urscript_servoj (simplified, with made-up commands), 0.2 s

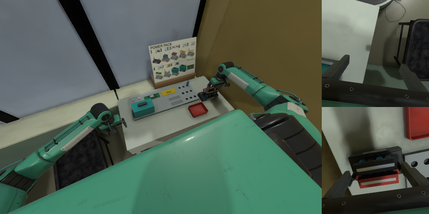R joints 12 65 -15 77 66 -83 0, 492 -661 844, 0 0 -100, 9 100 0, 110. L joints 43 34 -68 110 52 -96 67, 473 122 845, 0 0 -100, 0 100 0, 110. Torso joints 715. Base. Camera 119 -31 1493, 50 -23 -83, -41 -91 0
right: servoj([0.2124, 1.1296, -0.2679, 1.3518, 1.1545, -1.4481, 0.0080])
right: rq_move(0)
left: servoj([0.7488, 0.5871, -1.1782, 1.9233, 0.9075, -1.6741, 1.1635])
left: rq_move(0)
set_torso([0.715])
set_base([0.000, 0.000, 0.0000])

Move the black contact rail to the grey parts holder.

right: servoj([0.2088, 1.1227, -0.2711, 1.3437, 1.1494, -1.4373, 0.0041])
